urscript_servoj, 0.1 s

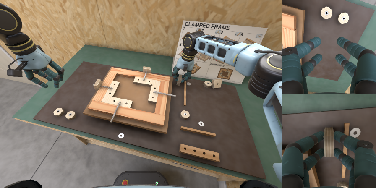R joints 95 25 -112 52 106 -77 132, 616 -226 54, 0 0 -100, -30 -95 0, 13, tips 19 -14 130, 19 14 131, -19 15 130, -19 -14 131. L joints 121 70 -110 104 102 -97 -57, 448 346 198, 0 0 -100, 0 100 0, 27, tips 19 21 131, 19 -21 131, -19 -21 131, -19 21 131. Torso joints 685. Base. Head 0 52. Camera 130 1 528, 61 0 -79, 0 -100 0
servoj([1.6588, 0.4305, -1.9568, 0.9107, 1.8502, -1.3417, 2.3059]) # right
rq_move(226) # right
set_thumb([0.019, -0.014, 0.130]) # right
set_index([0.019, 0.014, 0.131]) # right
set_middle([-0.019, 0.015, 0.130]) # right
set_ring([-0.019, -0.014, 0.131]) # right
servoj([2.1194, 1.2208, -1.9180, 1.8111, 1.7871, -1.6956, -0.9977]) # left
rq_move(194) # left
set_thumb([0.019, 0.021, 0.131]) # left
set_index([0.019, -0.021, 0.131]) # left
set_middle([-0.019, -0.021, 0.131]) # left
set_ring([-0.019, 0.021, 0.131]) # left
set_torso([0.685])
set_base([0.000, 0.000, 0.0000])
set_head([-0.0007, 0.9071])

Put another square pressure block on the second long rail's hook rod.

servoj([1.6676, 0.4354, -1.9547, 0.9204, 1.8501, -1.3487, 2.3103]) # right
rq_move(254) # right
set_thumb([0.019, -0.004, 0.126]) # right
set_index([0.019, -0.003, 0.122]) # right
set_middle([-0.019, -0.003, 0.123]) # right
set_ring([-0.019, 0.004, 0.122]) # right
set_index([0.019, -0.022, 0.131]) # left
set_base([0.000, 0.000, 0.0005])
set_head([0.0008, 0.9078])
